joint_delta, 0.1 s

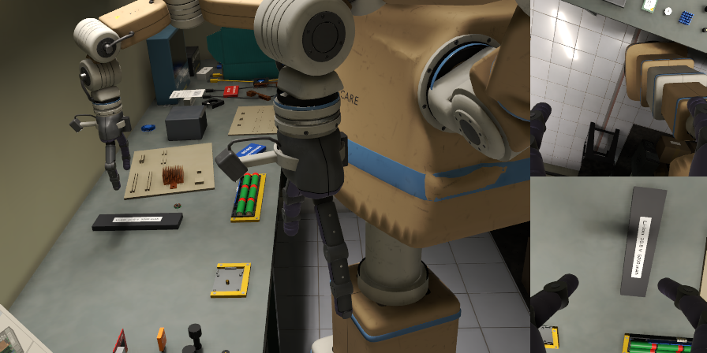R joints 101 46 -118 69 -73 13 -138, 438 -460 162, 1 0 -100, -31 -95 0, 76, tips 0 -47 146, 0 46 147. L joints 155 48 -121 134 -76 43 -100, 257 296 378, 0 1 -100, 0 -100 -1, 126, tips 0 75 146, 0 -74 147. Torso joints 626. Base. Camera 421 757 730, -22 -86 -46, -95 29 -8

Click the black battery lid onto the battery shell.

R501498501503499498504499t500500500i500500500 L501505498501498498496500 B502503500
